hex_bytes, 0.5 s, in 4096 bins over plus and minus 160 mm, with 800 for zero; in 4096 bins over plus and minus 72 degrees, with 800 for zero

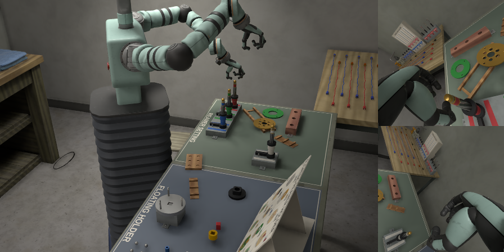R 227 560 1579, 0 100 0, 98 0 18, 14, tips 14 21 91, 14 58 92, 5 36 62. L 204 869 2022, 0 100 0, -99 0 -12, 16, tips 14 -19 91, 14 -59 92, 5 -36 63. Base. Camera 1952, -2 49 87, 100 3 0

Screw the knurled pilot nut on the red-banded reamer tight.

7FB7FD801800800800D1F800800800800800800800800800810806816800800800CC2800800800800800800800800800800800800
